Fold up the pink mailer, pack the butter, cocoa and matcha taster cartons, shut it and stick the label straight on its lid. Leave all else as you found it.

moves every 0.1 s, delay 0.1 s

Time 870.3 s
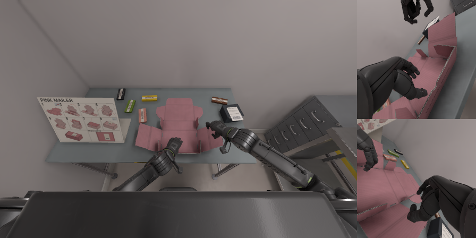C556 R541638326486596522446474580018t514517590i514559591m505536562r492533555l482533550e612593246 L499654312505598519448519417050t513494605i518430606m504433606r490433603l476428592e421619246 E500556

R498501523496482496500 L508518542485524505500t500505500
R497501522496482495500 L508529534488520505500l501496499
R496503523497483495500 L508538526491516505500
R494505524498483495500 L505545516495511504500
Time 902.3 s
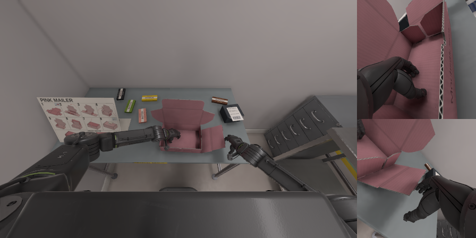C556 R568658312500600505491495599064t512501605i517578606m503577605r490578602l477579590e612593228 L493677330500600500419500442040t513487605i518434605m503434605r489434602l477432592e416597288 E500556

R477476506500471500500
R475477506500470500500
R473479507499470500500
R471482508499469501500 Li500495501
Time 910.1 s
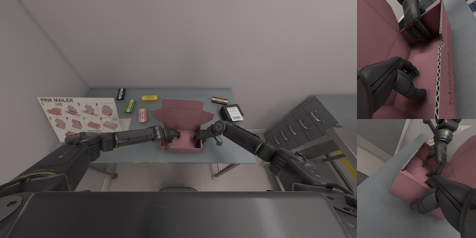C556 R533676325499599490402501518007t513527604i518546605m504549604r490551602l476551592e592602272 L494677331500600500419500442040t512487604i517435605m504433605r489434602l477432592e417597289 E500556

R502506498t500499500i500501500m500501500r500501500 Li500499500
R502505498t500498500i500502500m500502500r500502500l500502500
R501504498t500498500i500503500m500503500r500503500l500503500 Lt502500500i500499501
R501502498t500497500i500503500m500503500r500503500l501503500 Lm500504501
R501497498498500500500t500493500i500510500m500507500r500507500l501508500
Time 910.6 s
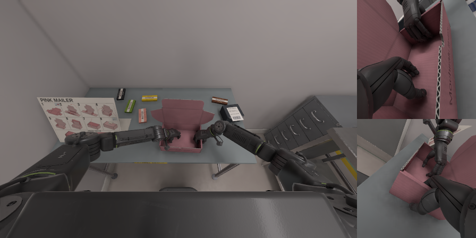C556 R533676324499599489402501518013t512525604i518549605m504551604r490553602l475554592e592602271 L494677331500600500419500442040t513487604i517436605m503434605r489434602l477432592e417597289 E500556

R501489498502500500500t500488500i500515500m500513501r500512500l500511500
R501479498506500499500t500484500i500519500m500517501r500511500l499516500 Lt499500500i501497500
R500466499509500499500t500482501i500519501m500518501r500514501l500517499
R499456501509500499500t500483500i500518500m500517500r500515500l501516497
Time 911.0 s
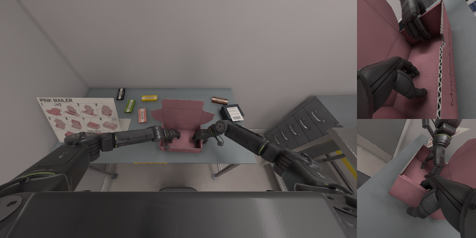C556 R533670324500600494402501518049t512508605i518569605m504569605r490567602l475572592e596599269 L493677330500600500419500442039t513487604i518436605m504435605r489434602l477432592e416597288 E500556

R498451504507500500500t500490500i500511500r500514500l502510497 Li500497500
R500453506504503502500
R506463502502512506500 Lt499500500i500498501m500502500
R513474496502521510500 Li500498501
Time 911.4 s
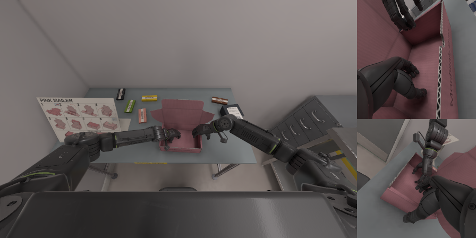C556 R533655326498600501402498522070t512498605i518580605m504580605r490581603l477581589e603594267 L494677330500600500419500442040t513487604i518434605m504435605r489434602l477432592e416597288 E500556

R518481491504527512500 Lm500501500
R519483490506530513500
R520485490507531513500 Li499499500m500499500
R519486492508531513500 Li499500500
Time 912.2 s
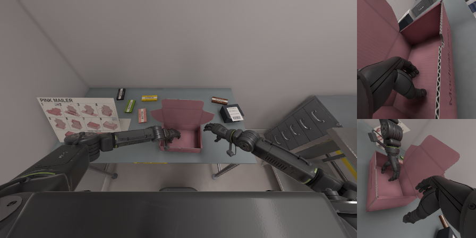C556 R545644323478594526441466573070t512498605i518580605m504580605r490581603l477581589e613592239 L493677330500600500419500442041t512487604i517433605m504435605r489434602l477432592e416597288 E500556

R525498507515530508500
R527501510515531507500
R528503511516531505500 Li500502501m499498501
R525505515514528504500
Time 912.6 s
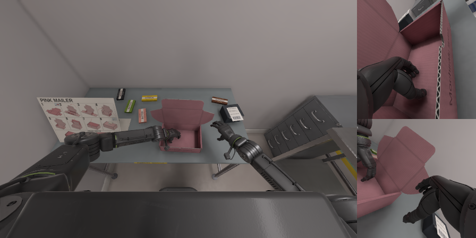C556 R552643326481587546467450581070t512498605i518580605m504580605r490581603l477581589e603602224 L493677330500600500419500442041t512487604i518433605m504435605r489434602l477432592e416597288 E500556

R517505524510520502500
R509504534 Li500502500
R502502539 Lm500499500
R498502536 Li500503500
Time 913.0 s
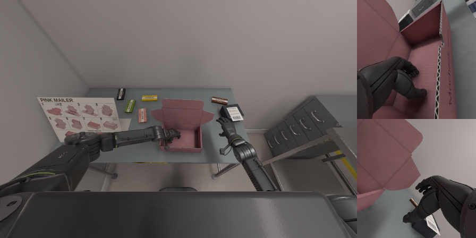C556 R558644336489581558486441580070t512498605i518580605m504580605r490581603l477581589e585614219 L494677331500600500419500442041t513487604i517433606m503434605r489434602l477432592e417597289 E500556

R494500526 Li500503500
R491500515
R488499505
R488500497
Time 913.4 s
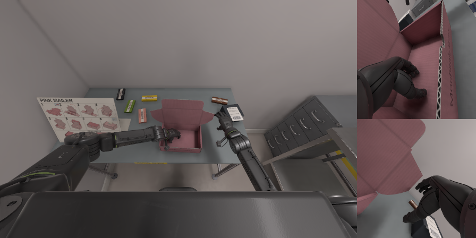C556 R556644344490581558486441580070t512498605i518580605m504580605r490581603l477581589e582617227 L494677330500600500419500442041t513487604i518434606m503434605r489434602l477432592e416597288 E500556

R490500488
R491500480 Lm501500500
R490500474
R486500472
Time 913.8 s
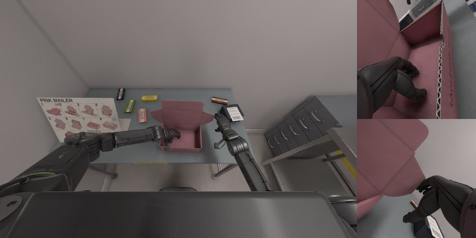C556 R553644340490581558487441580070t512498605i516580605m504580605r490581603l477581589e579618225 L493677330500600500419500442041t513487604i518434605m503434605r489434602l477432592e416597288 E500556

R480499471i502501500
R475499473 Li500499500
R471499478 Li501497500
R470499483i503501500
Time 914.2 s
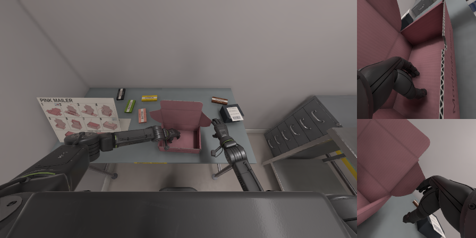C556 R547644331490581558487441580070t512498605i516580605m504580605r490581603l477581589e574618216 L493677331500600500419500442038t513487604i517438605m504434605r489434602l477432592e416597288 E500556

R470500489 Lt499500500i501496500m499500501
R470500494 Li501496500m499500501
R470501500 Li501495501
R470501506
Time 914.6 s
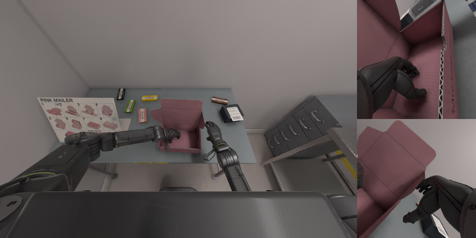C556 R536644328490581558487441580070t512498605i518581605m504580605r490581603l477581589e562619212 L493677331499600500419499442040t512487604i518436605m503434605r489434602l477432592e416597289 E500556

R471500512
R473500517 Lm500500501
R476500521 Li500496500
R481500523
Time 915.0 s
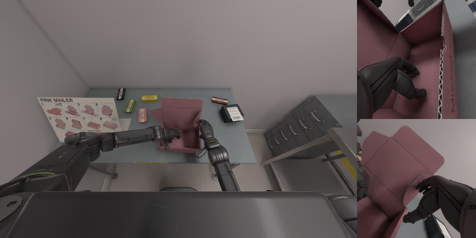C556 R528644333490581558487441580070t512498605i518580605m504580605r490581603l477581589e554621217 L493677331500600500419500442040t512487604i518435605m503434605r489434602l477432592e417597288 E500556

R485500523 Li500496501
R489500522 Lt501500500
R493499520
R497499517i500503499
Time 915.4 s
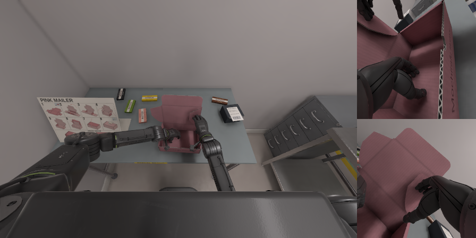C556 R524645340490581558486441580069t512498605i518579606m504580605r490581603l477581589e551623223 L494677331500600500419500442040t513487604i518434606m503434605r489434602l477432592e417597288 E500556

R499500514
R501500508
R503500495i500503500 Li499497500
R505500483m499501501r500501499
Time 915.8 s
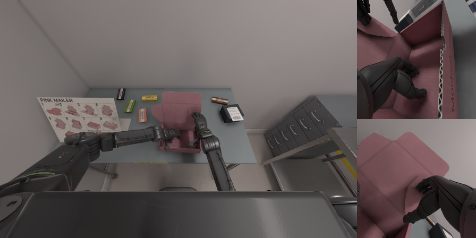C556 R524644344490581558486441580069t512498605i518580605m504580605r490580603l477581589e550623228 L494677331500600500419500442041t513487604i518434606m503434605r489434602l477432592e417597288 E500556

R506500475m499501500 Lm500501501
R507500473 Li499498500
R511500475i499501500
R515500477
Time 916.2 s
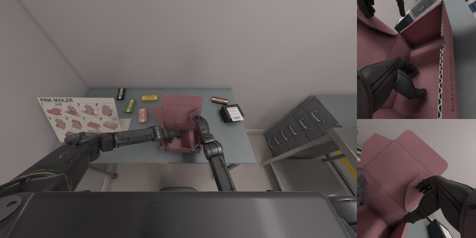C556 R526644336490581558486441580071t512498605i518582605m503581605r490581602l477581589e552622221 L494677331500600500419500442041t513487604i517434605m503434605r489434602l477432592e417597288 E500556

R518500479i499500500
R519500480
R519500480i500499500
R518500480 Li500499500
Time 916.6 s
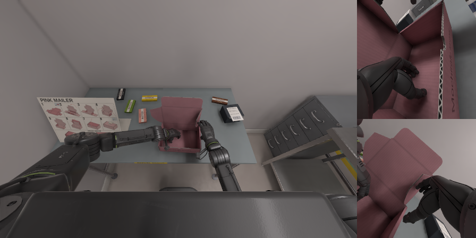C556 R531644329490581558486441580071t512498605i517582605m503581605r490581602l477581589e557620214 L494677331500600500419500442040t513487604i517434605m503434605r489434602l477432592e417597288 E500556

R518500480
R516500482
R511500488 Li501499500
Lm501500500
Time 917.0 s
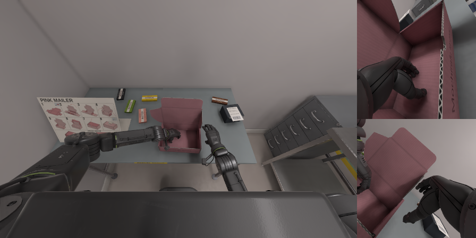C556 R537644322490581558486441580071t512498605i517581605m503581605r490581602l477581589e562617207 L494677331500600500419500442040t513487604i517434605m503434605r489434602l477432592e416597288 E500556

hold
R500500499 Lt499500500
hold
Li500500501
Lm500501501
Li500501501
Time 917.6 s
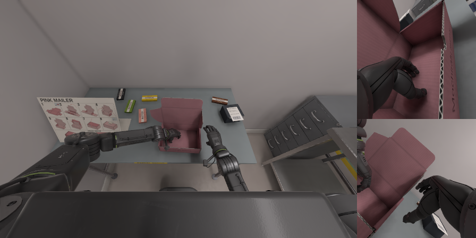C556 R538644321490581558486441580071t512498605i517581605m503581605r490581602l477581589e563616206 L494677331500600500419500442040t513487604i518434606m504434605r489434602l477432592e417597288 E500556

R500500499
Lm499500500
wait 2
Rt500503500i500497500m501496500r500495501l500489503 L496493497t500504500i500497499m500496500r500497500l500497500
Rt500509500i500491500m501490500r500489501l500488503 L494480497t500509500i500490499m500489500r500491500l500491500e488488504
Rt500511500i500489500m500488500r500487500l500490502 L492460497t500514500i500484499m500484500r500486500l500488498e479479506
Rt500510500i500489500m500489500r500490500l500495500 L489445497500499500500i500488500m500489500l500491497
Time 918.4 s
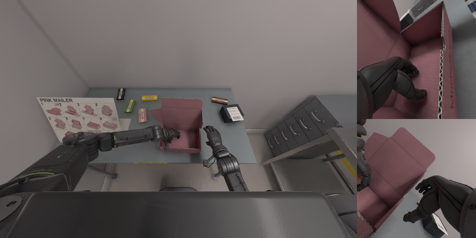C556 R538644321490581558486441580063t512502605i517577605m504577605r490576602l477573592e563616205 L493675330499600500419499442048t512491604i518430605m503430606r489430602l477428592e415595288 E500556

Rt500503500i500496500m500495500 L480440494502496497500i500495500
R499500498499499500500t500503500i500496500m500497500 L470443492505492493500
R494501500496496499500t500499500i501500500m500500501 L457453491510486489500i500501500
R487503502491491498500t501508499i500495499m500498499 L447464490514481486500
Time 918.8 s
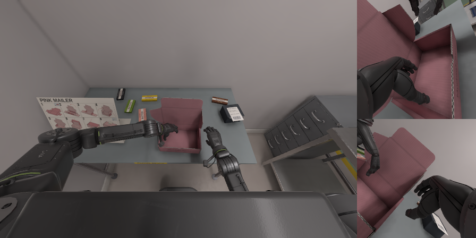C556 R538644321490581558486441580045t512510605i517568606m503567605r490567602l477568592e564616205 L487657329502600502421503438070t512501604i518419605m503419606r489419602l477421590e403588286 E500556

R479505503485485496500t500501500i500499500m500499500 L441473491517478484500
R473507504480480494500t500506500i500497500m500498500 L441479495519477484500
R470509504478477491500t500499500i500501500m500500501 L444486504520477485500
R468510505477476489500 L447492514521477487500
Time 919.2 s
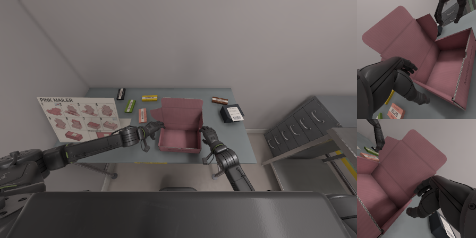C556 R532646322486589544473454584039t513513605i518565605m503565605r490566602l477568592e574617215 L470646328517596521440527424070t512502604i518419605m503419606r489419602l477421590e387587265 E500556

R468511505477475487500i500501500m500501500 L449497522522477489500e508529440
R467512505478475486500 L451501525522477491500e521538444
R467519504480476486500 L463504518516483494500e522532459
R469528505483479487500 L479504510e516521478
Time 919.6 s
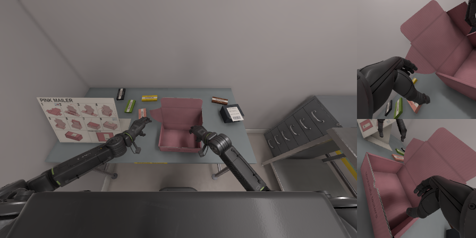C556 R519651323492599513442485580040t513513604i518566605m503566606r490566602l477568592e581618242 L452644336521584551469555422070t512502604i518419605m503419606r489419602l477421590e388597242 E500556

R477539504488485490500 L493502516e511512502
R486547504 L502500528
R494548503497496498500 L506499536
R498545501 L508499535
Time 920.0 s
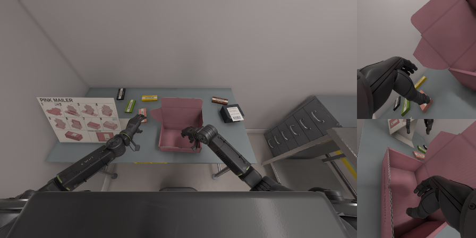C556 R512665325501600499429502570041t513513604i518566605m503566605r490566602l477568592e575618252 L449645344519581556474559423070t512502604i518419605m503419606r489419602l477421590e392601246 E500556

R500538500 L510498526
R500530498 L511498516
R501519498 L512498505
L511499497
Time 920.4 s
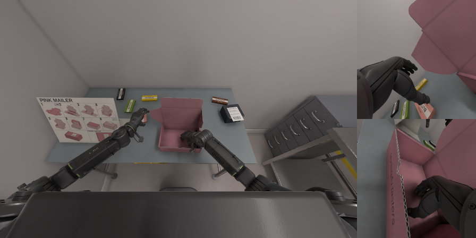C556 R512676325502600498428502570041t513513604i518566605m503566605r490566602l477568592e573619252 L451645352519581556474559423070t512502604i518419605m503419606r489419602l477421590e394602251 E500556

L509500488
L507500481
L507500475
Ri500501501 L509500471e496500482
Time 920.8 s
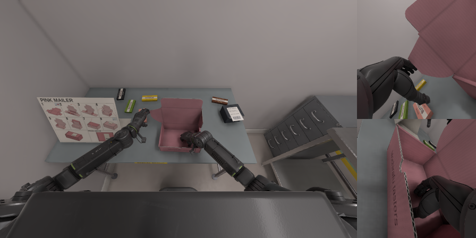C556 R512677326500600500428501570040t513513604i518565605m503565605r490566602l477568592e573619253 L454645350519581556474559423070t512502604i517419605m503419606r489419602l477421590e395603251 E500556

L514500470
Rt500501500i500502501 L520499470
Rm500502501 L526499474
Ri501504501 L529499478500500501500
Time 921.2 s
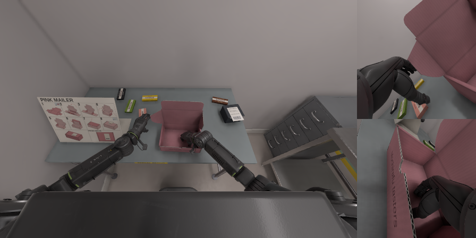C556 R512677326500600500428501570039t513512604i517563605m503565605r490566602l477568592e574619253 L458645340519581556475559423069t512502604i515420605m503419606r489419602l477421590e395603245 E500556

Rm500502501 L530500484i503499500
R501506498i501504501 L529500490
L529500496i503500500
L530500501
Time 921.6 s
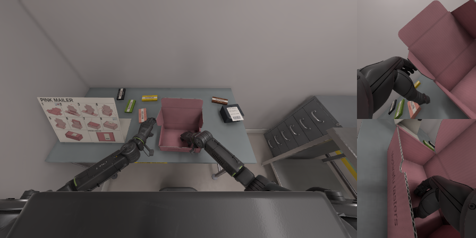C556 R512677326500600500428500570040t513513604i517565605m504566605r490566602l477568592e573619253 L466644334518581556475559423070t512502604i518419605m503419606r489419602l477421590e398607243 E500556

L530500508
Ri502504500 L530500513e520511520
Ri502505500 L527500518
L523500520i501498500
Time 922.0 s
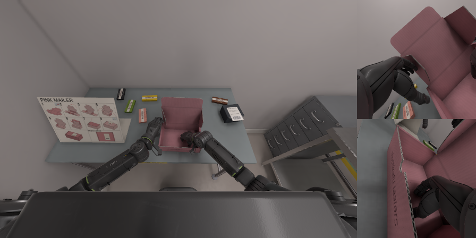C556 R512677326500600500428500570040t513513604i517565605m504566605r490566602l477568592e573619253 L476644336518581556475559423069t512502604i518420605m503419606r489419602l477421590e405611246 E500556

L518500521
L515499521i500497500
L510499520
L506499517
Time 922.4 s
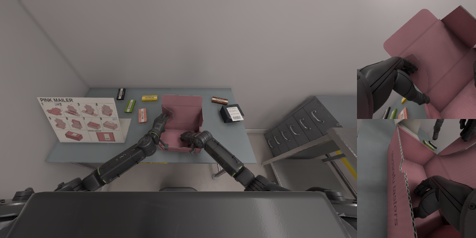C556 R512677326500600500428500570040t513513604i518565605m504566605r490566602l477568592e573619253 L482645342518581556475559423069t512502604i519421606m503419606r489419602l477421590e410613253 E500556

Ri501504501 L503500514
L501499510
L498500497
L495500484
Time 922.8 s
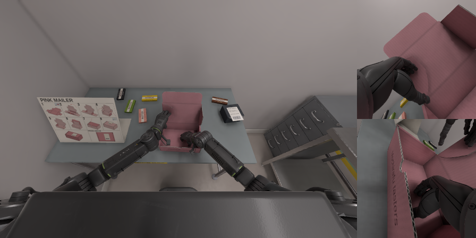C556 R511677326500600500428500570040t513513604i518565605m504566605r490566602l477568592e573619253 L484644347518581556475559423069t512502604i518420606m503421605r489419602l477421590e413614257 E500556

Ri501505501m499500501 L492500474
L490500471i499498500e485496478
L486501474
Rm499500501 L482501478i499499500
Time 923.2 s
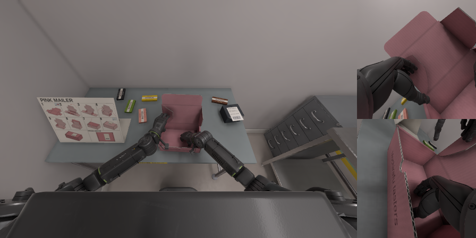C556 R511677326500600500428500570040t513513604i518565606m503566605r490566602l477568592e573619253 L482644341518581556475559423070t512502604i518418606m503419606r489419602l477421590e410613251 E500556

Ri501505500 L479501481
L479500483i500501500
L479500483
L480501483
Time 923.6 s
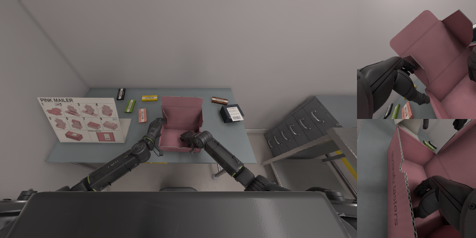C556 R511677326500600500428500570040t513513604i518565605m503566605r490566602l477568592e573619253 L475644334518581556475559423070t512502604i517418606m503419606r489419602l477421590e403611245 E500556

L481501482i500501500
L482500484
Ri500505501 L487500488
Rm500500501
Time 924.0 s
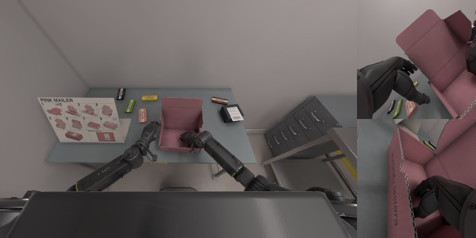C556 R511677326500600500428500570040t513513604i518566605m503566605r490566602l477568592e573619253 L468644328518581556475559423070t512502604i517420606m503419606r489419602l477421590e397606237 E500556

hold
hold
hold
hold
Rm501500501
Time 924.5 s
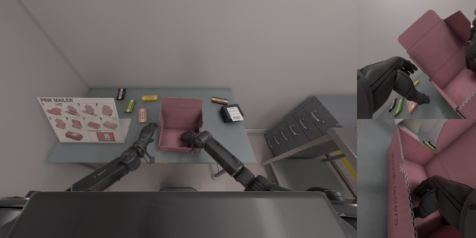C556 R511677326500600500428500570040t513513604i518566606m503566605r490566602l477568592e573619253 L467645326518581556475559423070t512502604i517420606m503419606r489419602l477421590e397606237 E500556

L501501502
hold
Ri500505500
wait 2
R501495498499500499500t500495500i500511500m501506501r500505500l500506500 L499499488e495496493
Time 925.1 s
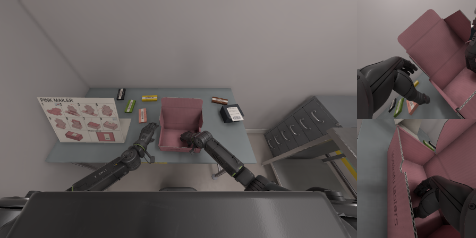C556 R511677326500600500428500570040t513513604i518566605m503566605r490566602l477568592e573619253 L467645327518581556475559423070t512502604i517420606m503419606r489419602l477421590e397606237 E500556

R501482498500500500500t500489500i500518499m501514501r500511500l501508500 L499499476e493494484
R501463499502500502500t500484500i500523497m501521499r500515500l501511498 L499500468
R501448497505501505500t500484500i500510500m500517499r500513499l500510496 L499499468
R504441489508503509500m499508499r500510499l499509496 L499499477
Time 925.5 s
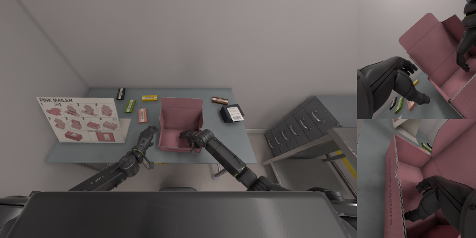C556 R512670325499600501428499570072t513500605i518587604m504583606r490579603l477578590e574618251 L466644319518581556475559423070t512502604i517420606m503419606r489419602l477421590e396605232 E500556

R507443480511506511500t500495499i500498501r500506500
R513453468513512513500
R520466457514517513500l500502499 L501500499
R529479450512522512500e503490405
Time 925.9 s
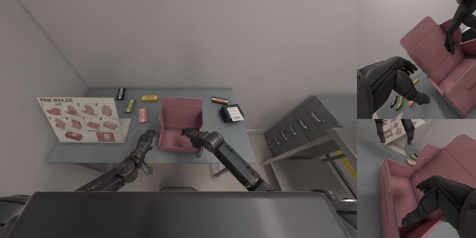C556 R514652319488598514436481575081t512493604i518585606m503587605r489587602l476585587e581617241 L466644315518581556475559423070t512502604i517420606m503419606r489419602l477421590e395603228 E500556

R536490449510525510500
R544500454506528507500
R549507459504528506500 L500500499
R548510465502527505500
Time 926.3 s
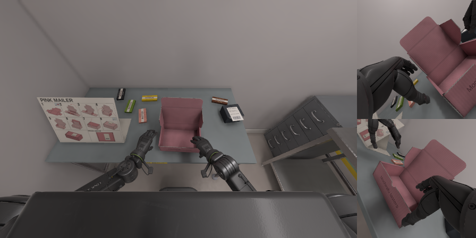C556 R525649304482594529462467586081t512492604i518584606m503587605r490587602l476586587e580613211 L466644316518581556475559423070t512502604i517420606m503419606r489419602l477421590e395603229 E500556

R543510470501524504500
R536509475500520503500
R529507480500516502500
R519505487501511501500
